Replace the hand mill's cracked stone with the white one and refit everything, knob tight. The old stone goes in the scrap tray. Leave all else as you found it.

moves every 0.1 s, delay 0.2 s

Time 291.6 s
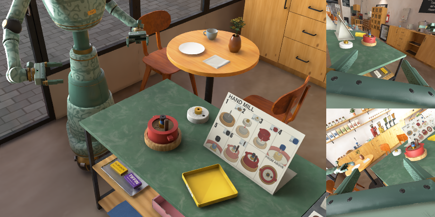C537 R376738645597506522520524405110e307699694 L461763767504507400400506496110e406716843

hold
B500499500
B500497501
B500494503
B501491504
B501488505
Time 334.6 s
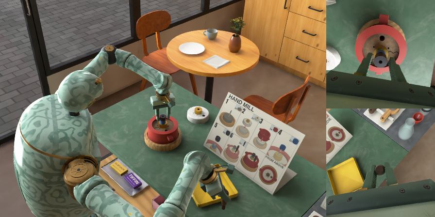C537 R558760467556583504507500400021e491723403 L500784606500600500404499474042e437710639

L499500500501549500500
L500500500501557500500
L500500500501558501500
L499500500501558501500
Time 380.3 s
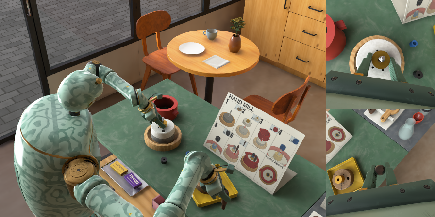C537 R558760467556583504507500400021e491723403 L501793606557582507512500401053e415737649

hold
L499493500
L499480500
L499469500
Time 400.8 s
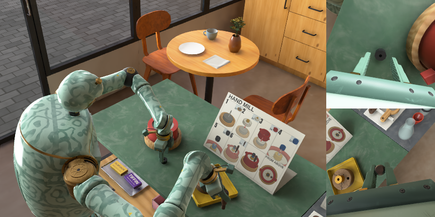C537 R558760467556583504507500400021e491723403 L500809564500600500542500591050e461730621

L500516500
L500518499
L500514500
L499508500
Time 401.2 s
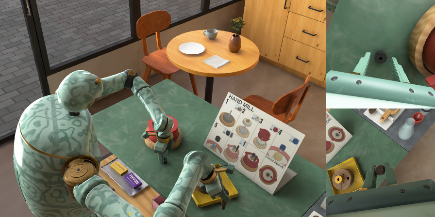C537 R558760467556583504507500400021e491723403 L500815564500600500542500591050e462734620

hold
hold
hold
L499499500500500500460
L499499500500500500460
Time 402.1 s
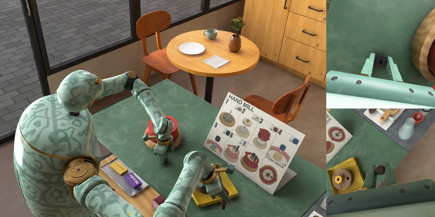C537 R558760467556583504507500400021e491723403 L500817564500600500542500591030e462735620

L500472501500498499500
L499460503500494500500
L498453506499487500500
L498450511499479500500
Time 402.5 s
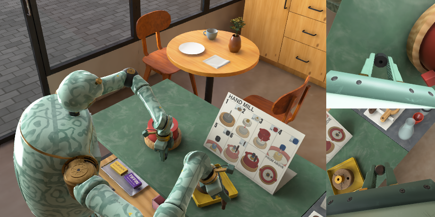C537 R558760467556583504507500400021e491723403 L500803565501600500535500593030e461727622

L499453517500470501500
L499458523499461501500
L499466526499456500500
L498474526499455500500
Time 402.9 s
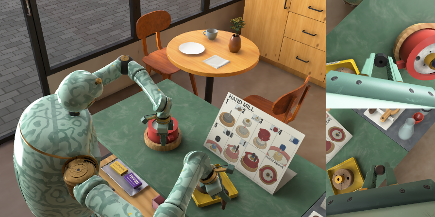C537 R558760467556583504507500400021e491723403 L500786572500600500494500600030e454712627

L498480526499454501500
L499485527500454501500
L499490527500455500500
L499493526499456499500
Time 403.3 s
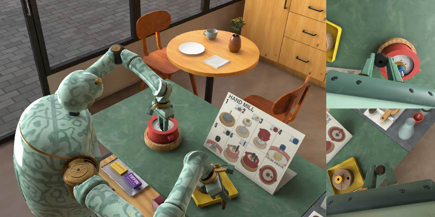C537 R558760467556583504507500400021e491723403 L500776585500600500425500566030e446703630

L499495526499455500500
L499498526500455500500
L499501525500456500500
L499504525500457500500
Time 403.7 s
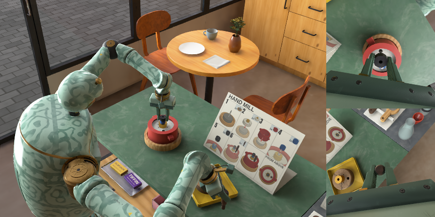C537 R558760467556583504507500400021e491723403 L500775595500600500401500512030e440699633

L499506522500463500500
L499508516500473499500e497496500
L500507509500484499500
L500502503500493500500
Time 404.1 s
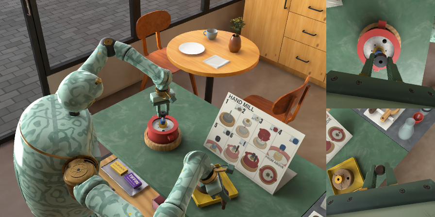C537 R558760467556583504507500400021e491723403 L499778605500600500411500455030e438697634

L499500501
hold
hold
L499500500
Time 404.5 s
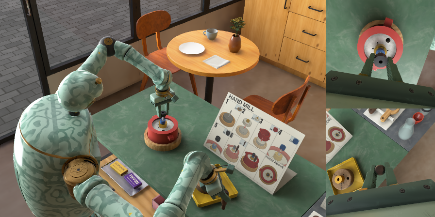C537 R558760467556583504507500400021e491723403 L499779606500600500412500452030e438696634

L499502501
L499503502
L500504502
L500504501
L500504500
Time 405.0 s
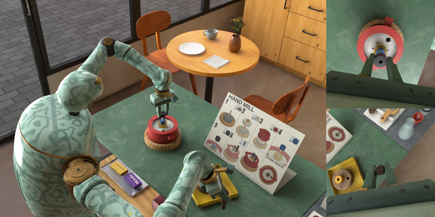C537 R558760467556583504507500400021e491723403 L499780606500600500412500452030e438697634

L499504499
L499504500
L499504500
L500505500
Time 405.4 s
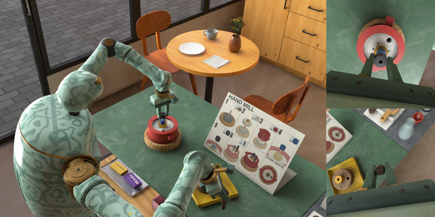C537 R558760467556583504507500400021e491723403 L499782606500600500412500452030e438698634

L500505500
L500504500
hold
L500501500
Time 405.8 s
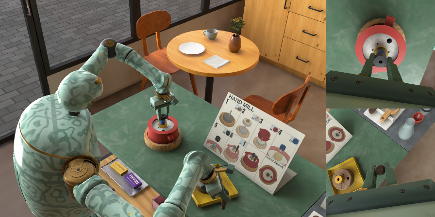C537 R558760467556583504507500400021e491723403 L499784606499600500412500452030e439699634

hold
hold
L500500500501525499500
L500500500501550499500
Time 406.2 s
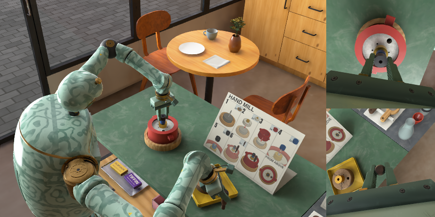C537 R558760467556583504507500400021e491723403 L499785606499600500410499457030e439700634

L500500500501558499500
L500500500501558499500
L499500500502558499500
L499500500502559499500
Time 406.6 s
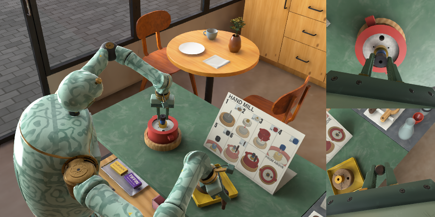C537 R558760467556583504507500400021e491723403 L499785606499600499409500542030e438706638

L499500500501559500500
L499500500501558500500
L499500500501558500500
L499500500502558500500e500510502
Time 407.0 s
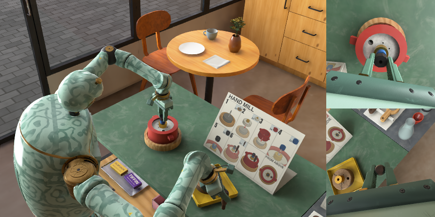C537 R558760467556583504507500400021e491723403 L500785606500600499466501594030e437712640

L499500500502558500500
L499500501502559500500
L499500501502559500500
L499500501502559500500
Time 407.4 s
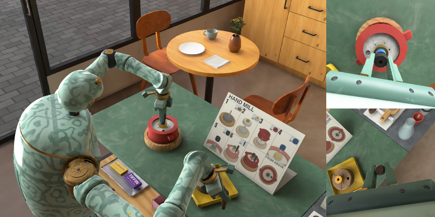C537 R558760467556583504507500400021e491723403 L500784606500600499562501579030e436718641

L499500501503558499500e500509501
L499500501503558499500
L499500501502558499500
L499500501502559499500
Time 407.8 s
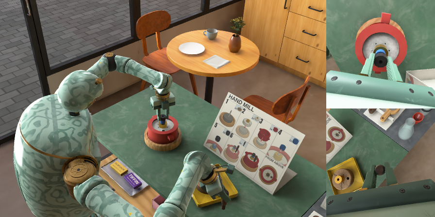C537 R558760467556583504507500400021e491723403 L500784606499600499600501502030e436722641

L499500501502559499500
L499500501502559499500
L499500501501559499500e500507500
L499500501501558500500
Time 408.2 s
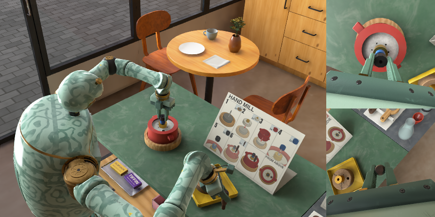C537 R558760467556583504507500400021e491723403 L500784606499600500572500430030e436727642

L499500501501558500500
L499500501501559500500
L499500501502559500500
L499500501502558499500
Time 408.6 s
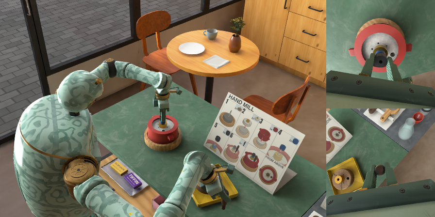C537 R558760467556583504507500400021e491723403 L500784606499600499479499402030e436731642

L499500501502559500500
L499500501502555500500
L499500501502534499500
hold
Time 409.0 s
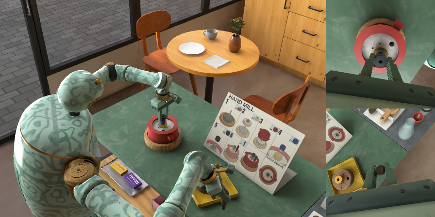C537 R559760467555583504507500400021e491723403 L500784606500600499414499449030e436737641

hold
L499500500501500500500
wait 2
L499500501501499500512
hold
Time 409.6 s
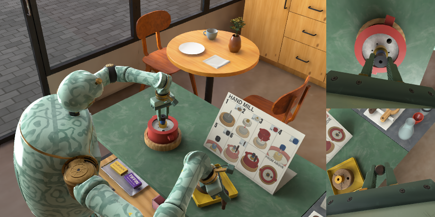C537 R558760467556583504507500400021e491723403 L500784606500600499412499453030e436737641

hold
hold
L500499499500496499500
L500499499500475499500
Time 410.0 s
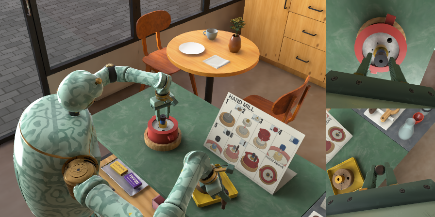C537 R558760467556583504507500400021e491723403 L500785606500600500412500452042e436737641

L499499499500453500500
L499499500499443500500
L500499500499442499500
L500499500499442499500
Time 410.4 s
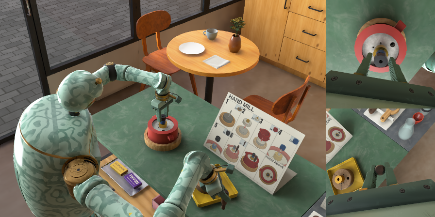C537 R558760467556583504507500400021e491723403 L500785606500600500464500407042e436734641

L499499500499441500500e499486501
L499499500499441500500
L500499500500442499500
L500500500500442500500
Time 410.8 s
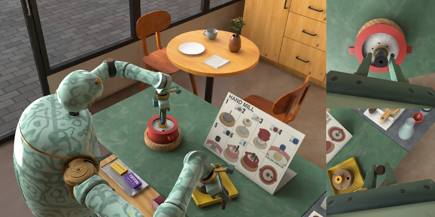C537 R558760467556583504507500400021e491723403 L500785606500600500541500409042e436729642

L500500500499441500500
L499499500499441499500
L499499500499442499500
L500499500499442500500e501488499
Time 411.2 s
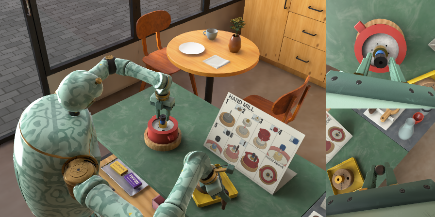C537 R558760467556583504507500400021e491723403 L499785606500600500599500486042e436724642

L500499500499442500500
L499499499499441500500
L499499499499442500500
L500499500499442500500
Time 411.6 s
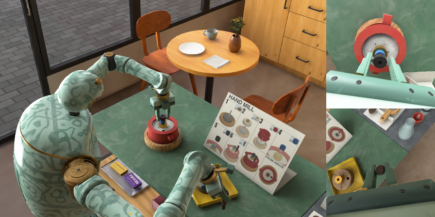C537 R558760467556583504507500400021e491723403 L499785606500600500573500569042e436720641

L500499500499441499500e501485497
L499500500499441499500
L499499500499442500500
L500499500499441500500
